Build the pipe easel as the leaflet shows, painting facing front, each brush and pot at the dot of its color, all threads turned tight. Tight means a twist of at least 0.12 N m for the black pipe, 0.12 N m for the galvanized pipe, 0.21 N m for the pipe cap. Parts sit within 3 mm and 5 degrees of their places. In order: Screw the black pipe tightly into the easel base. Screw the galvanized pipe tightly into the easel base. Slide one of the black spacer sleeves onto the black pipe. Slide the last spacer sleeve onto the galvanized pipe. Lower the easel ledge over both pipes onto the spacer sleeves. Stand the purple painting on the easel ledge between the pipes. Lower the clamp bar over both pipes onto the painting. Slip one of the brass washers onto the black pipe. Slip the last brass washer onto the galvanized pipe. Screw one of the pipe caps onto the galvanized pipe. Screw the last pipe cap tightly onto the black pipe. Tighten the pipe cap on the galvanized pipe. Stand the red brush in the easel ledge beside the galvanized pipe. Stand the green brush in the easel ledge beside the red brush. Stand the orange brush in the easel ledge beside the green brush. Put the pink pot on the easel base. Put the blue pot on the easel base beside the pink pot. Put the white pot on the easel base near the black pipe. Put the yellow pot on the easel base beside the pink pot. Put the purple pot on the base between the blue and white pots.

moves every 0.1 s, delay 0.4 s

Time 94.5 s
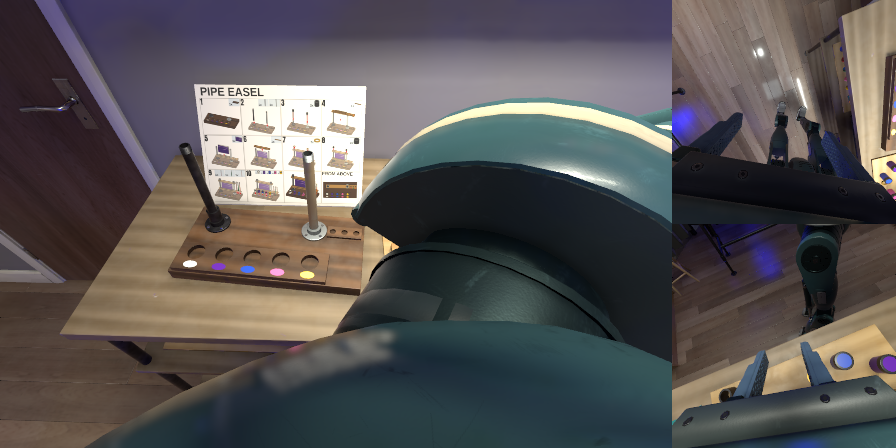C548 R584616316484578440403500525046e599520295 L401569242501600499556500583110e387527170 E444548

R539524502
R525526501e502529507
R513522500
R505516500
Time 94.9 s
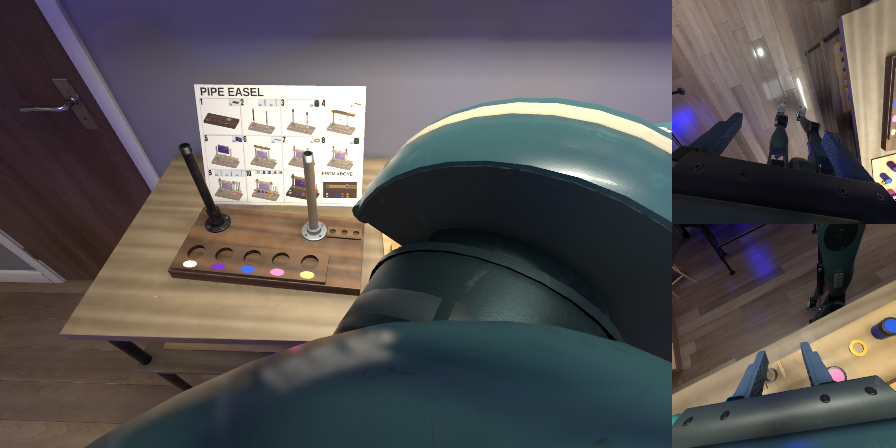C548 R611621317482578441405500530046e599524298 L401569242501600499556500583110e387528170 E444548

R500508501
hold
hold
hold
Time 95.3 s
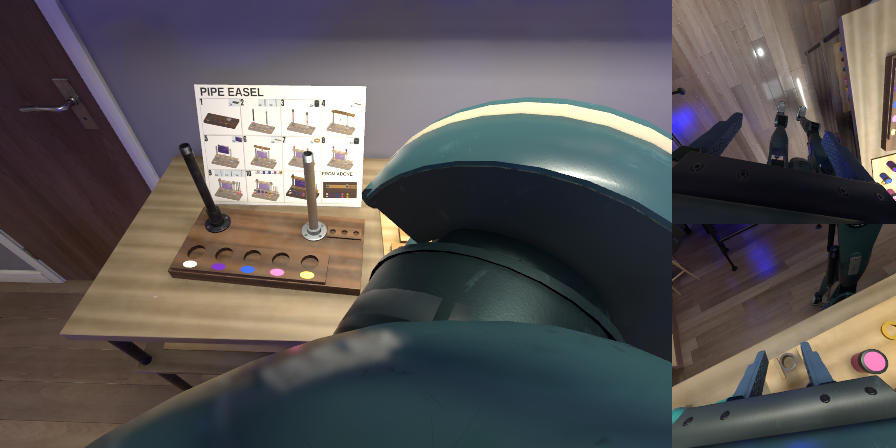C548 R621630317482578441404500529046e600536302 L401569242501600499556500583110e387528170 E444548

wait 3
R500501500
R500504500
R501505501
R501505501
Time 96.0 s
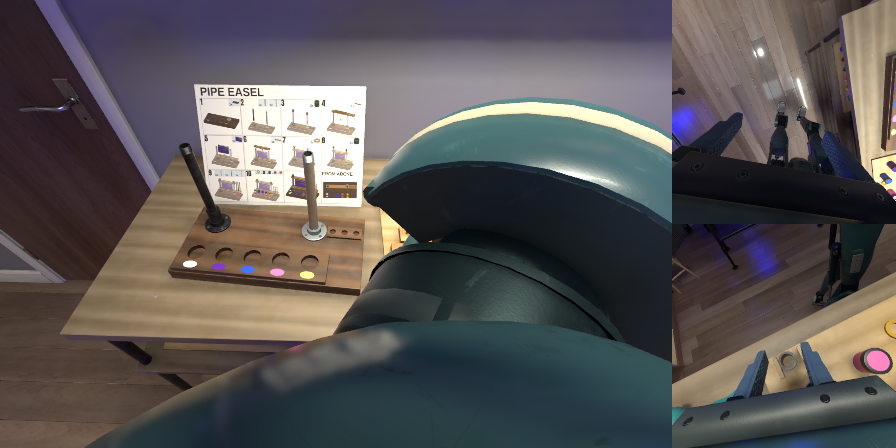C548 R621632317483578440404501529046e600538302 L401569242501600499556500583110e387528170 E444548

R500505500
R500506500
R500506500
R500505500
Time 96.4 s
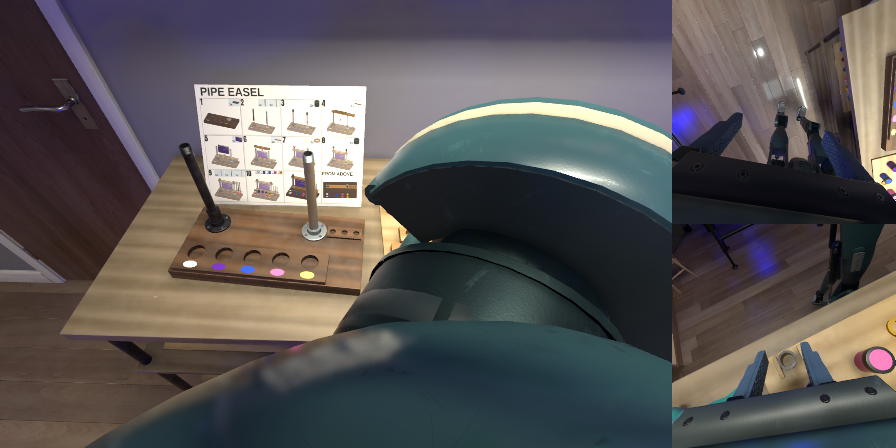C548 R621633318483579441404501529046e600539303 L401569242501600499556500583110e387528170 E444548

R500505500
R500505500
R500505500
R500505500
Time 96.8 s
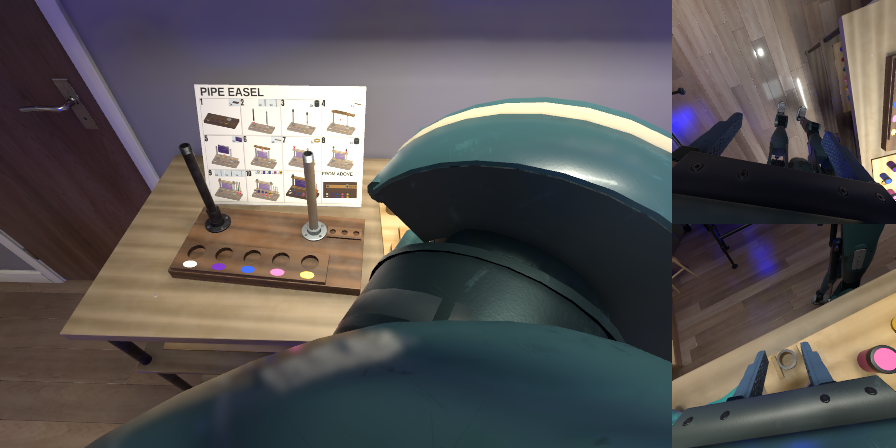C548 R621636318483578440404501529046e600541303 L401569242501600499556500583110e387528170 E444548

R500506500
R500505500e501508497
R500505500e501508495
R500505500e501508496
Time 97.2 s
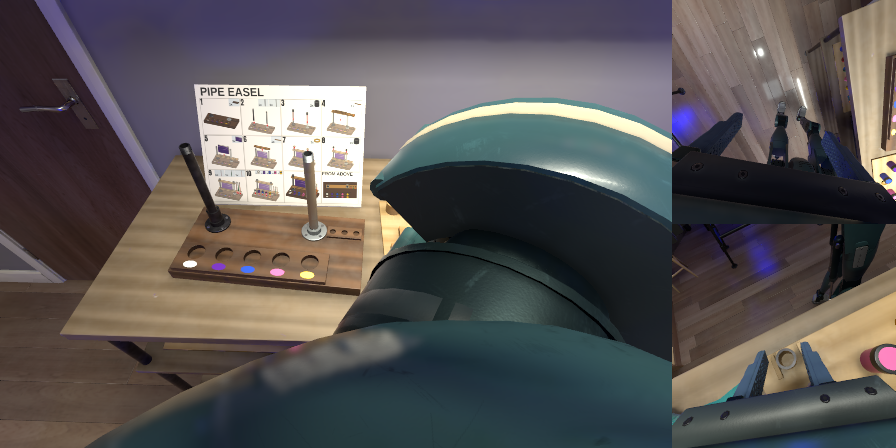C548 R621638318483578440404501528046e600543304 L401569242501600499556500583110e387528170 E444548

R500506500500499500500e500507496
R500505500
R501505500
R500506501
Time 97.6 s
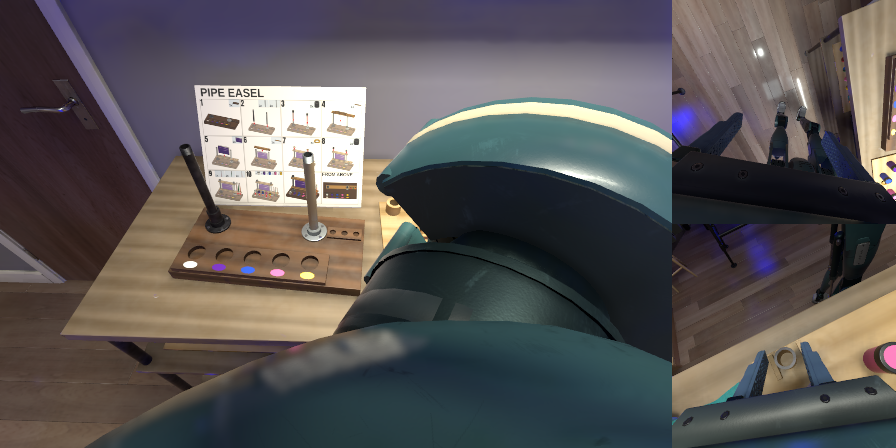C548 R621640318483579441404501529046e600546303 L401570242501600499556500583110e387528170 E444548

R499505500e501509496
R500505500e501510495
R500504499e500506497
Re500502499
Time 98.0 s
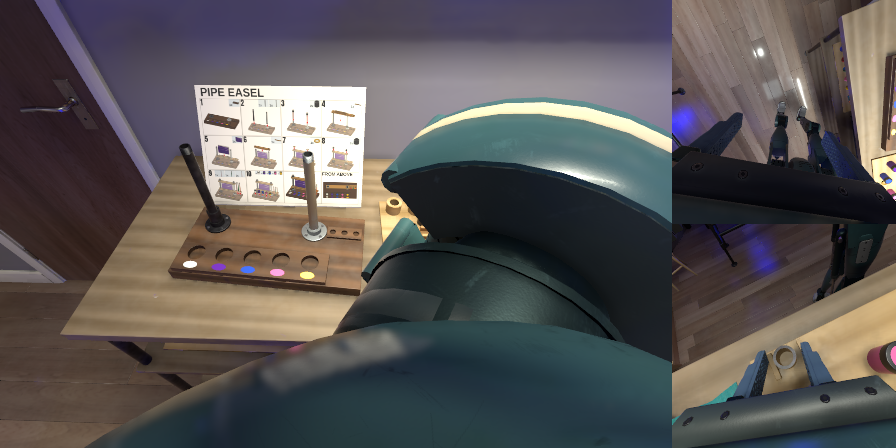C548 R621643318483579440404501528046e600549302 L401570242501600499556500583110e387528170 E444548

hold
R500500501
hold
R500500500500500500460
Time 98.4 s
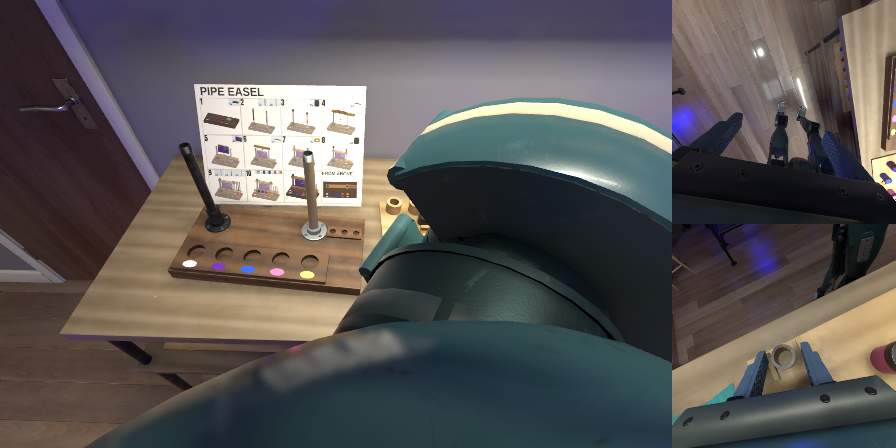C548 R621644318483579440404501528046e600552301 L401569242500600499556500583110e387528170 E444548

R500500500500500500460
R500500500500500500460
R500500500500500500467
hold
hold
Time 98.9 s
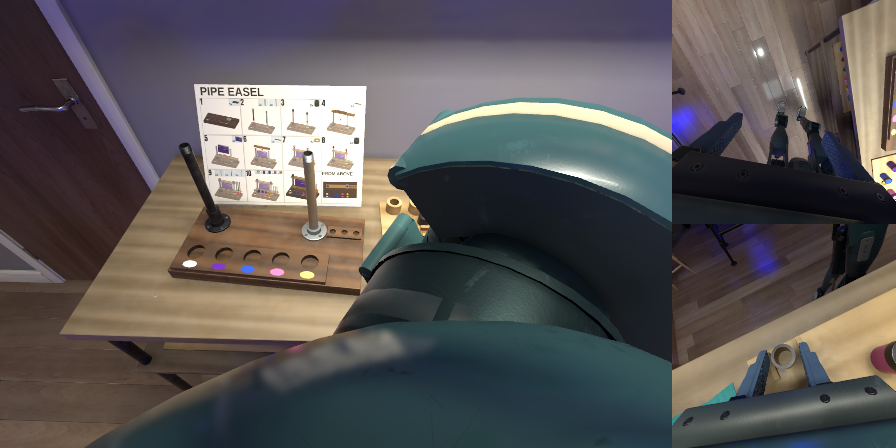C548 R621644318483579440404501528037e600552301 L401569242501600499556500583110e387528170 E444548

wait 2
R500490500
R500478500
R497468501
R492462506500501500500
R479462517500502500500
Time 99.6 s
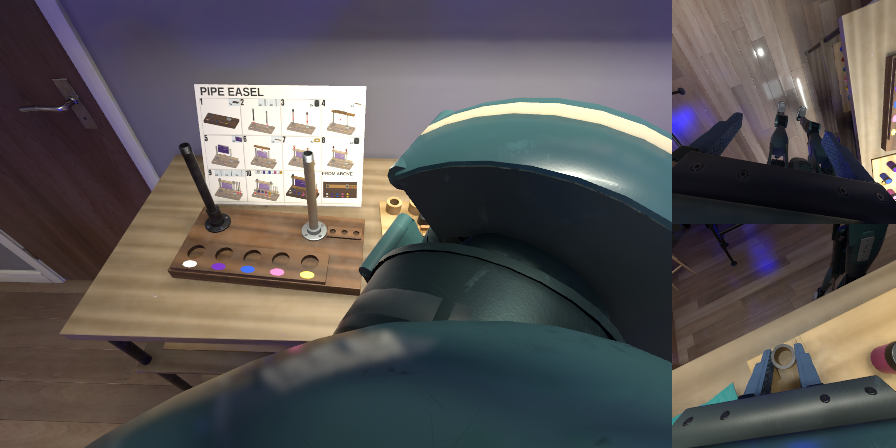C548 R621644318483579440404501528029e600552301 L401569242501600499556500583110e387528170 E444548

R465467528499503501500e497479506
R457472534499503501500e496487511
R456475536500504500500e495490515
R455477536500504500500e494493516
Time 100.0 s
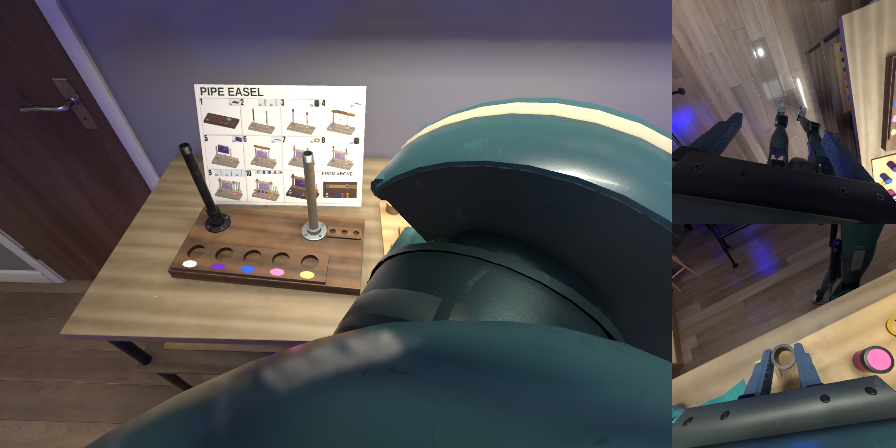C548 R619631319483579441404501528029e601540299 L401569242500600499556500583110e387528170 E444548

R454478535500504501500
R454479534500504501500
R452479534500504500500
R451479531500505500500e492502519
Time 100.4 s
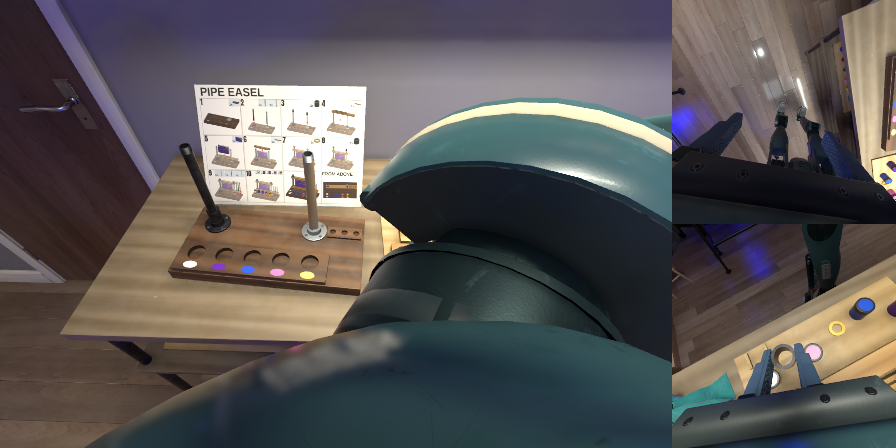C548 R602619333481579442406501533029e600533303 L401570242500600499556500583110e387528170 E444548

R449478528500505501500e492504518
R448478524500505501500e491503519
R446479521500504500500e490503519
R445479518500504500500e489504520
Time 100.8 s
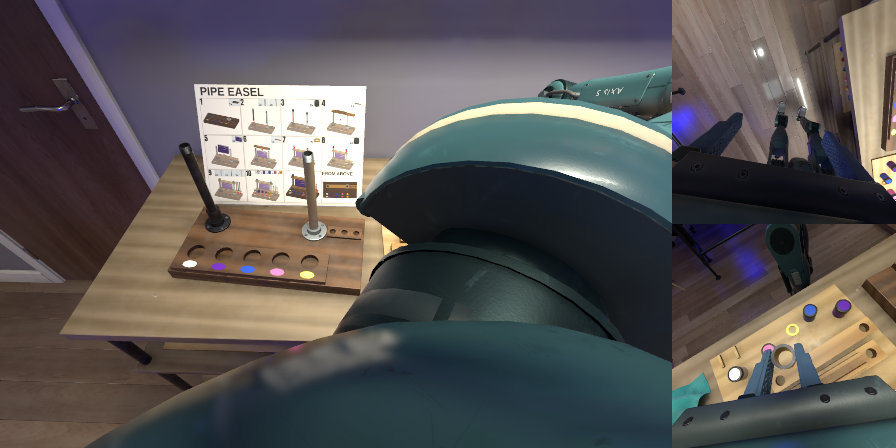C548 R581609348477579443408501538029e596530312 L401569242500600499556500583110e387528170 E444548

R445479515500505501500e489506519
R443478512500505501500
R443478509500505500500
R443480506500504500500
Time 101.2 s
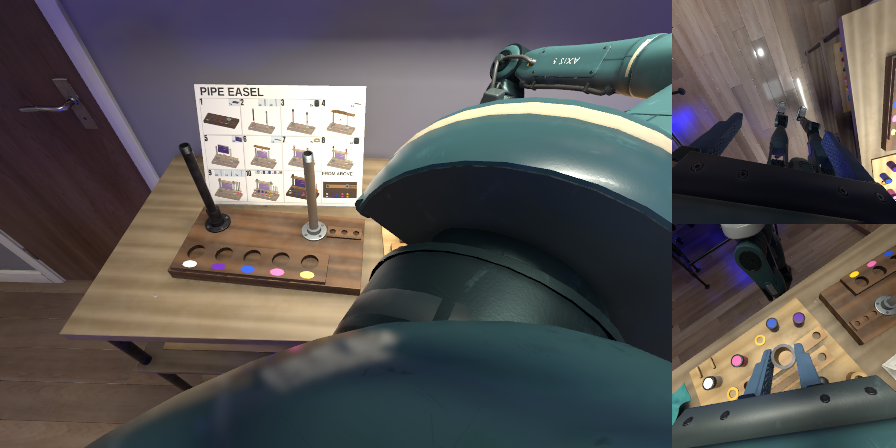C548 R558599359473579445411501545029e592531320 L401569242500600499556500583110e387527170 E444548

R442480504500504501500
R441480502500504501500
R442481502500504501500
R443484502500504501500
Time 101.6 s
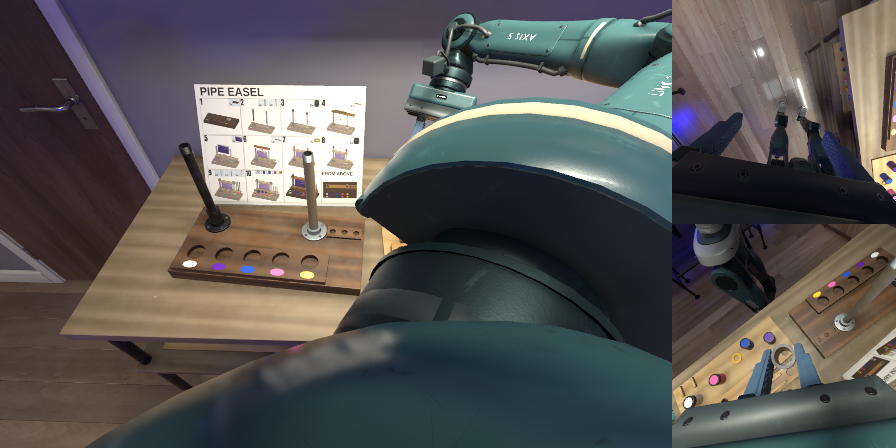C548 R533589365469579447414501551029e586534329 L401569242500600499556500583110e387528170 E444548

R448487501499503500500
R456491501500502500500
R464496501500502500500
R477502501
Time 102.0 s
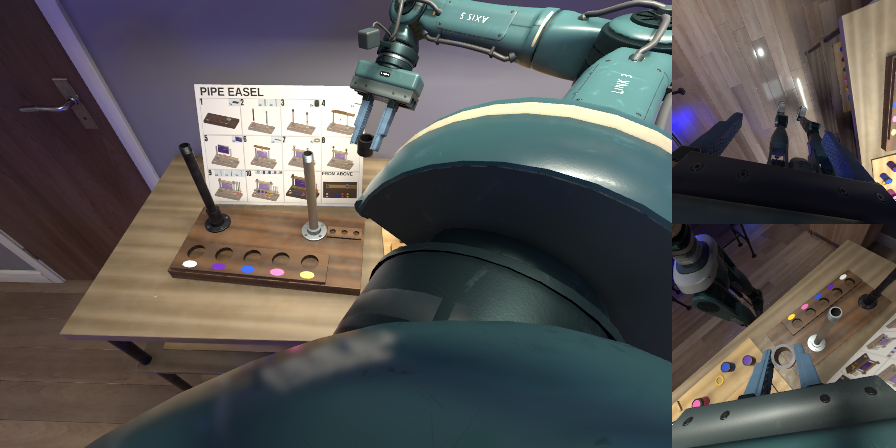C548 R507581366466579449417500556029e577537339 L401569242500600499556500583110e387528170 E444548

R488506501
R496505500
hold
hold
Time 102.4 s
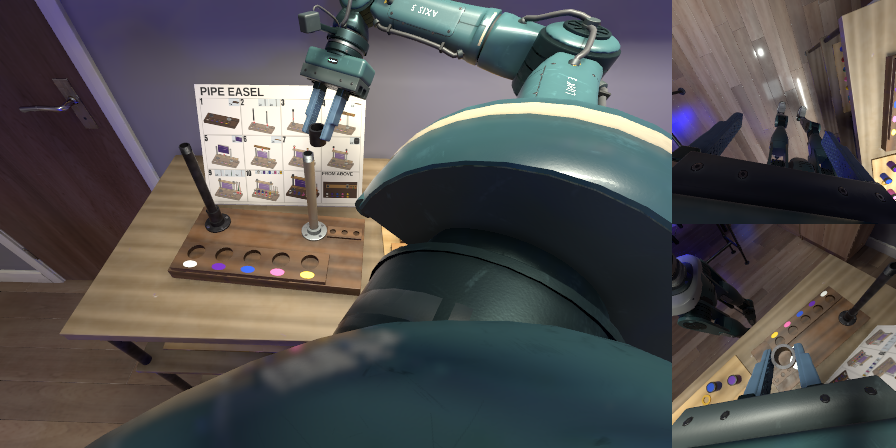C548 R487577367464579450419501559029e566541347 L401569242500600499556500583110e387528170 E444548

hold
hold
hold
hold
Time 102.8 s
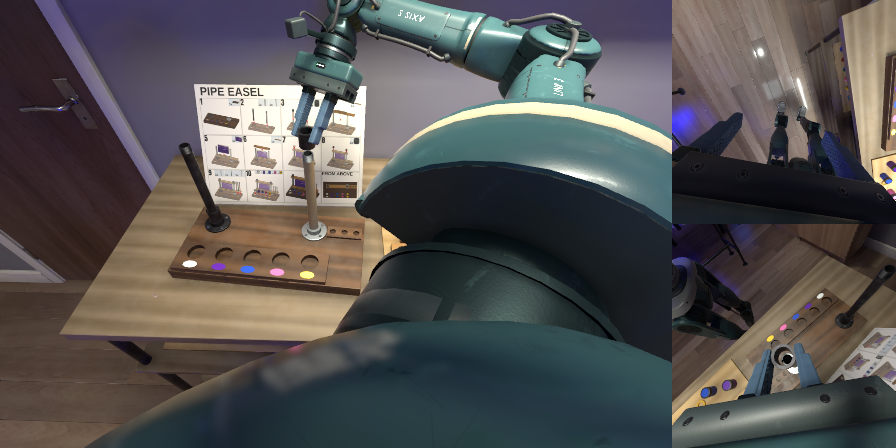C548 R483578367464579450419501559029e564542349 L401569242500600499556500583110e387528170 E444548

R500501500
R500503500500500501500
R499505500
R499505500
R500505500
R500506500
R500506500
R500505500
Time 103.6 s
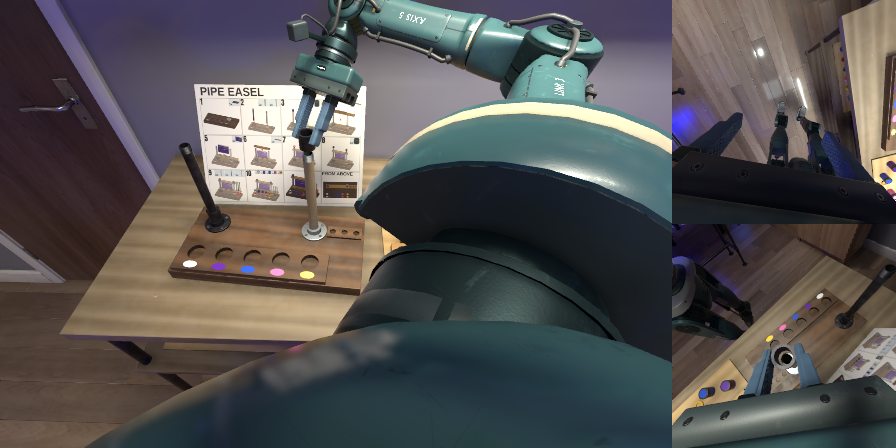C548 R483580367463578450419500559029e564542349 L401569242501600499556500583110e387528170 E444548

R500505500
R500505500
R500504500
hold
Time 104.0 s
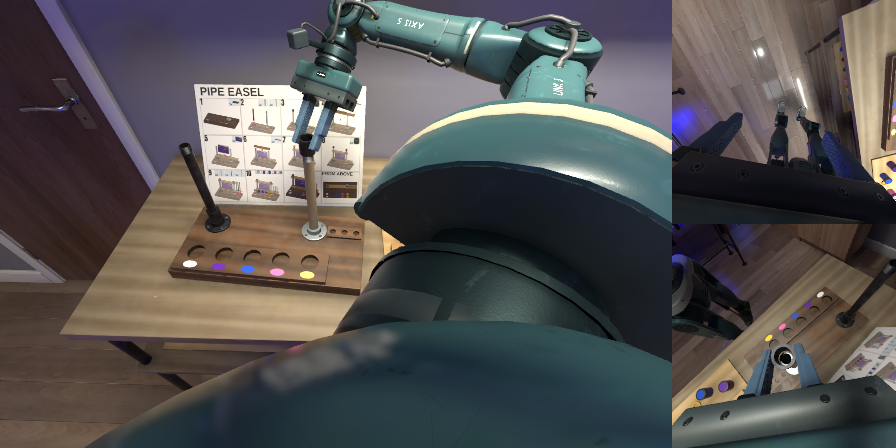C548 R483582367463578450419500559029e564542349 L401569242501600499556500583110e387528170 E444548

hold
hold
R500510500
R500521500
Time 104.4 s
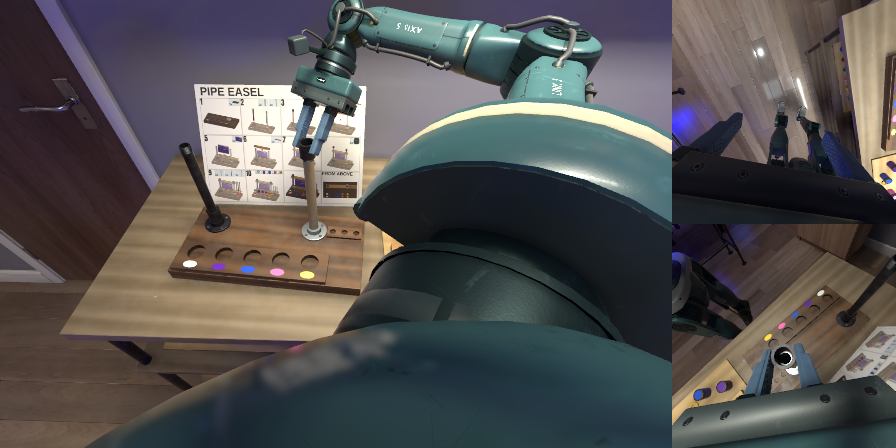C548 R483584367463578450419500559029e564542349 L401569242501600499556500583110e387528170 E444548

R500528500
R500532500
R500533500
R500534500
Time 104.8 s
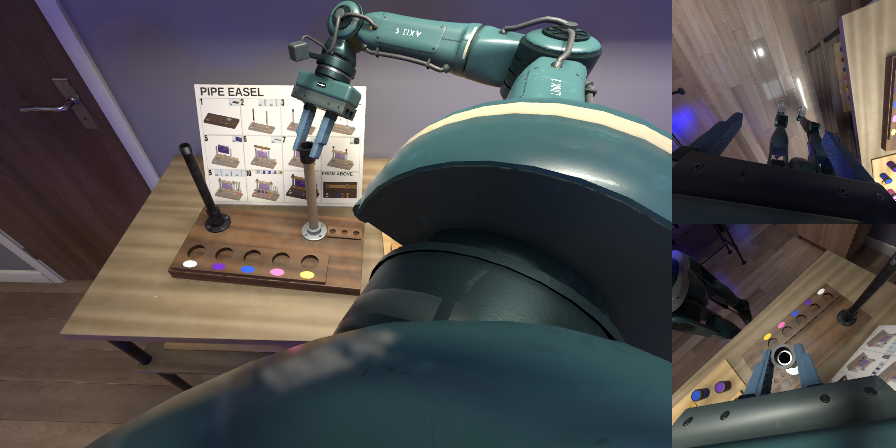C548 R483587367463578450419500559029e564543349 L401569242501600499556500583110e387528170 E444548

R500534500
R500534500
R500534501
R500534500
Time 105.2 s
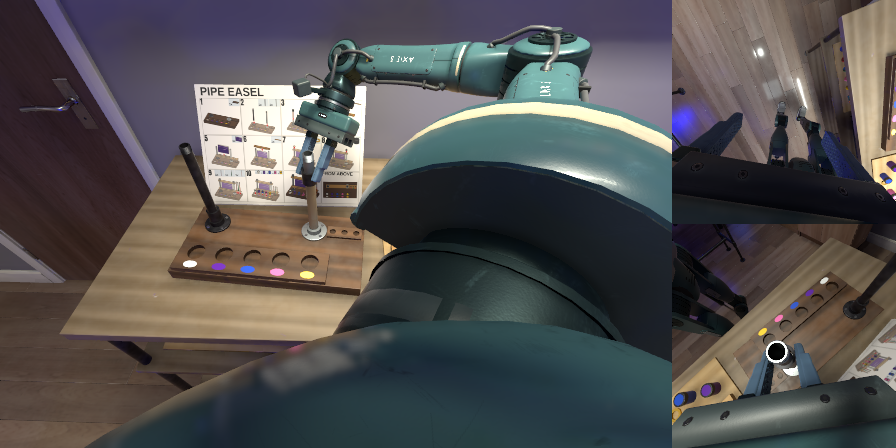C548 R483602367463578450419500559029e563544349 L401569242501600499556500583110e387528170 E444548

R500533500
R500533500e490507504
R500528500
R499521501
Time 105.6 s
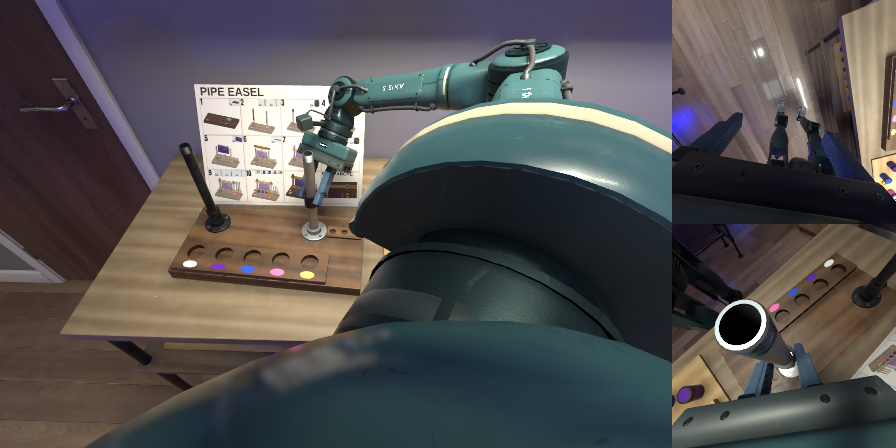C548 R483617367463578450419500559029e560548350 L401569242501600499556500583110e387528170 E444548

R500516500
R500510500
R500505500
hold
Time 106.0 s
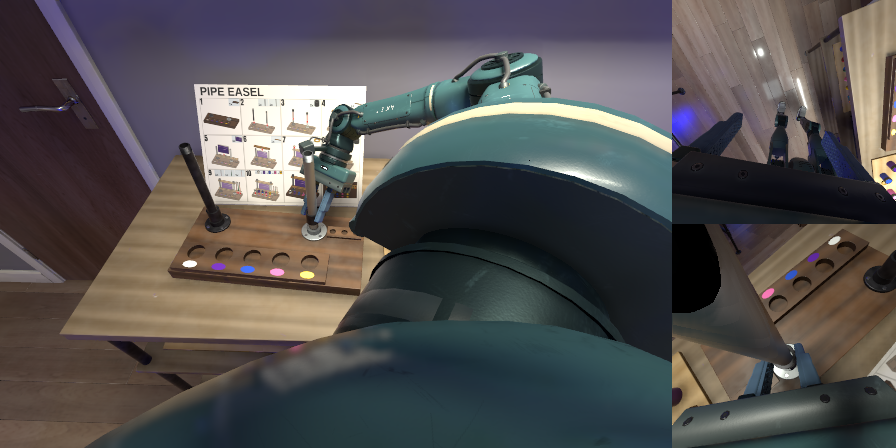C548 R483630367463578450419500559029e556551352 L401569242501600499556500583110e387528170 E444548

hold
R500500500500500500514
hold
hold
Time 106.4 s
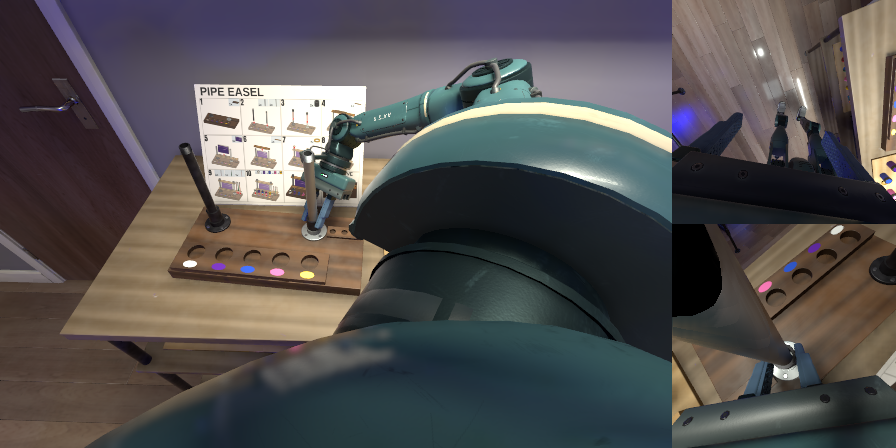C548 R483634367463578450419500559029e554553352 L401569242500600499556500583110e387528170 E444548

hold
hold
hold
R503492505
R507483511
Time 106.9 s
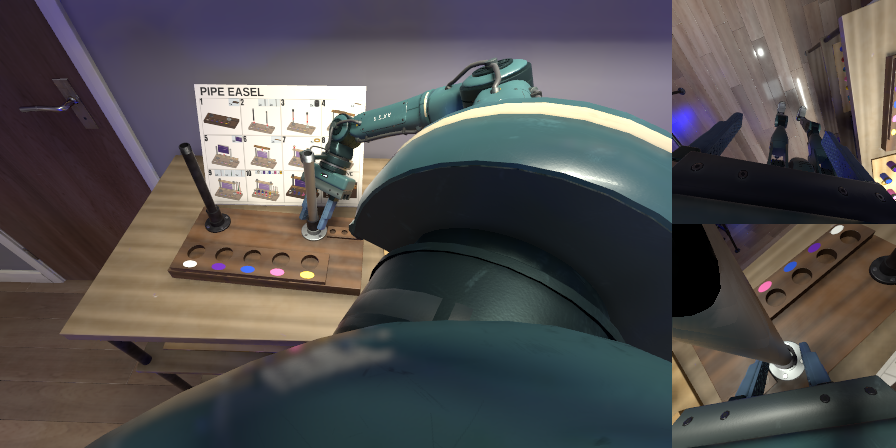C548 R483634367463578450419500559043e554553352 L401569242501600499556500583110e387528170 E444548

R510477516500500501497
R513474516501499500500
R520472513502494499500
R529472507503487498500
R545480500507476497500
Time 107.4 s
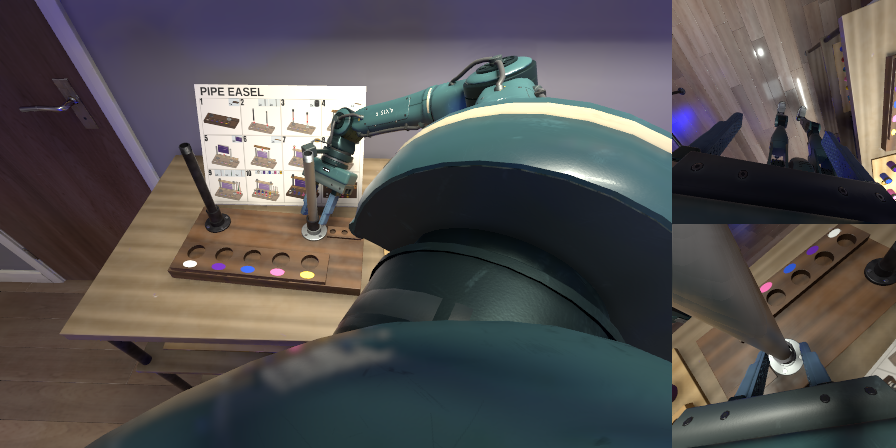C548 R484630369463578450419500559043e555552352 L401569242501600499556500583110e387528170 E444548

R559489494510466496500
R563495493512460497500
R560499494513458498500
R558501495514456500500
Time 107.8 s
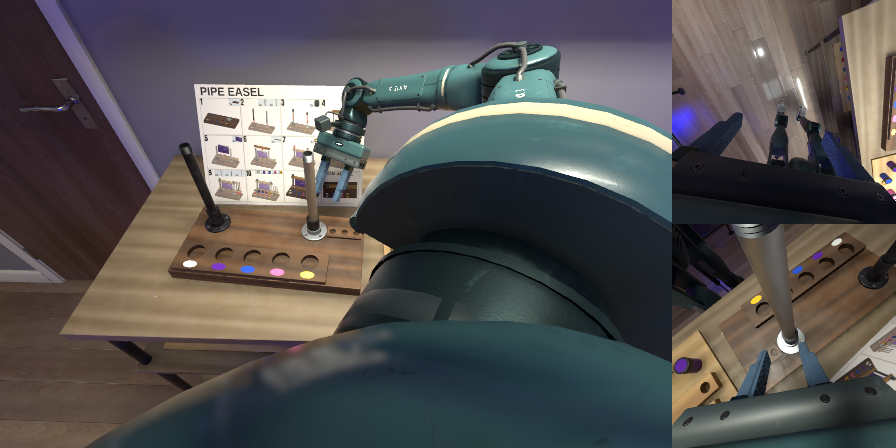C548 R494618374469580449414499551040e560548351 L401569242501600499556500583110e387528170 E444548

R555501496513456502500e530479475
R554501496512456505500e532478469
R552502496511457507500e533478463
R552503496510457509500
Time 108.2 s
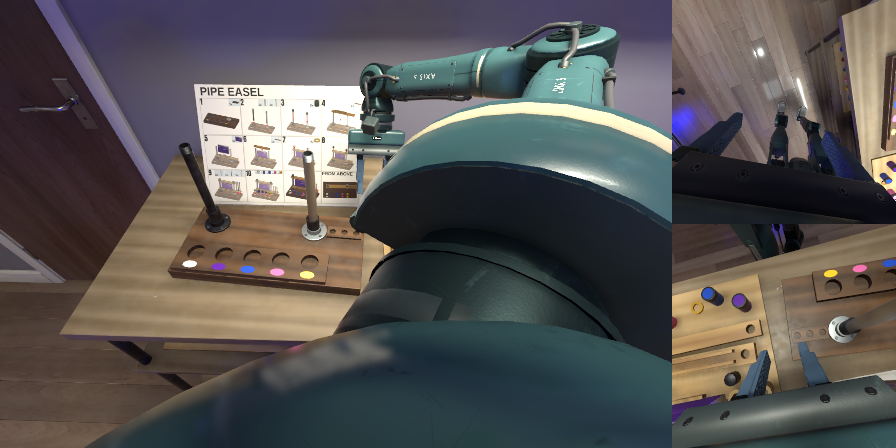C548 R520615372501590456400499496040e570541345 L401569242501600499556500583110e387528170 E444548

R552503496508457511500
R551504495506460511500
R548506494504464510500e520493459
R541508494503472508500e515502468
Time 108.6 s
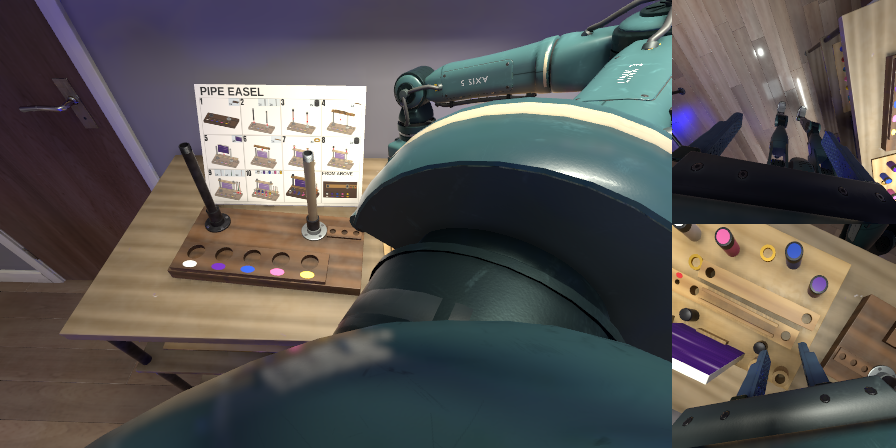C548 R544616370516597481424500435040e584531331 L401569242501600499556500583110e387528170 E444548

R532509496502480506500e510504478
R520510498500488503500e505506491
R510509498
R504506499500499500500
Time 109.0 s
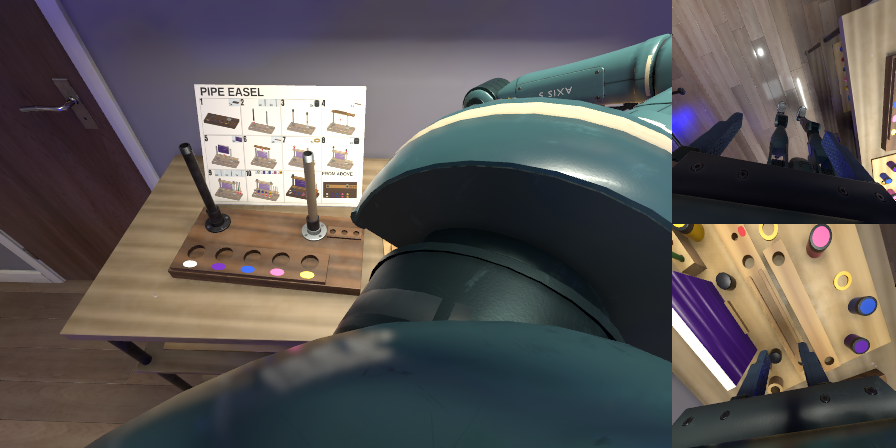C548 R567618368505600498475500403040e595524312 L401569242501600499556500583110e387528170 E444548

hold
hold
hold
hold
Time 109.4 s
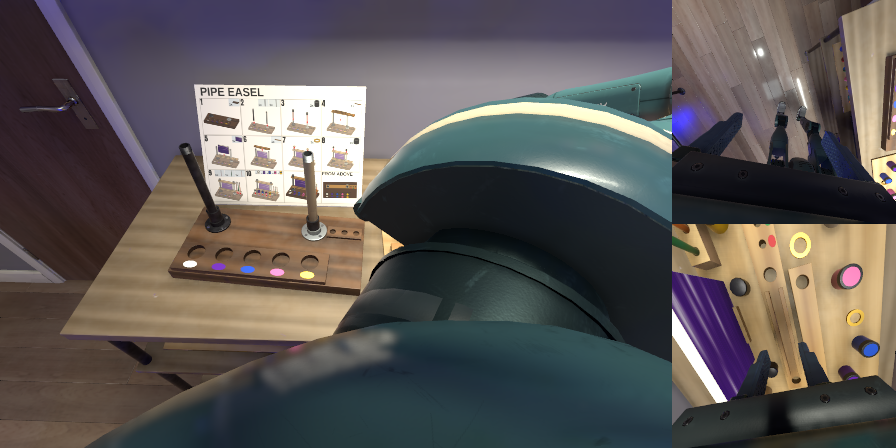C548 R576623367500600500495500400040e597526306 L401569242501600499556500583110e387528170 E444548

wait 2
R500506500
R500514501
R500518501500499500500
R500518500
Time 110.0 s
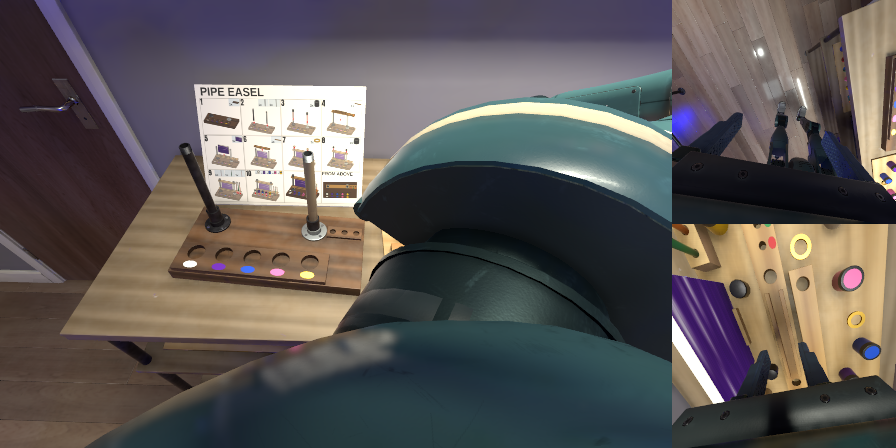C548 R577623367500600500495500400040e597526306 L401569242501600499556500583110e387528170 E444548

R500514500
R500509500
hold
R500501500
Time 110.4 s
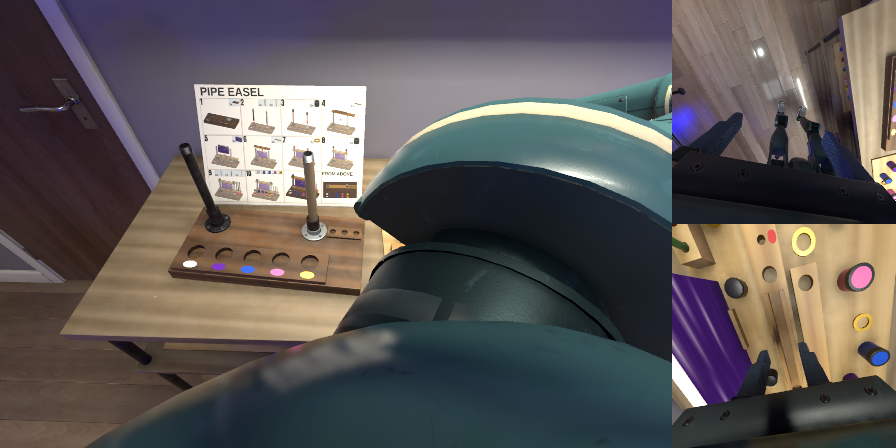C548 R577629367500600500496500400040e597528309 L401569242501600499556500583110e387528170 E444548

hold
hold
R500501500
R500503500
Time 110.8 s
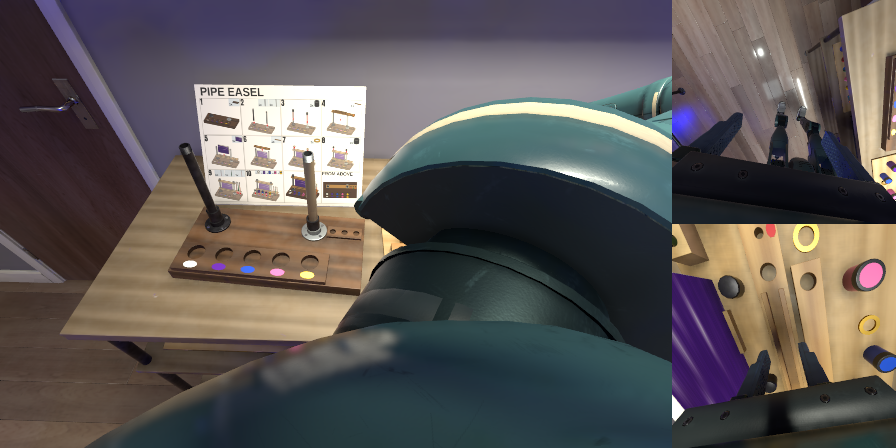C548 R577632367500600500496500400040e596529311 L401569242501600499556500583110e387528170 E444548

R500504500
R500505500
R500505500
R500505500
R500505500
R500505500
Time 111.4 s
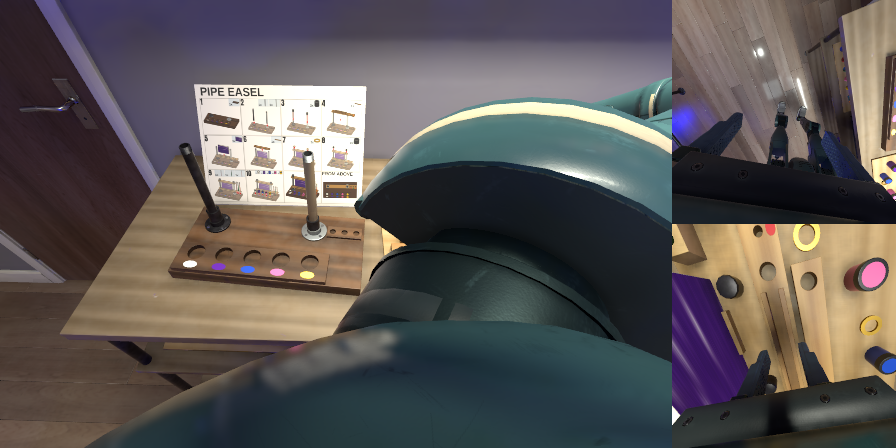C548 R577634367500600500496500400040e596530312 L401569242501600499556500583110e387528170 E444548

R500505500
R500505500
R500505500
R500505500e500504501
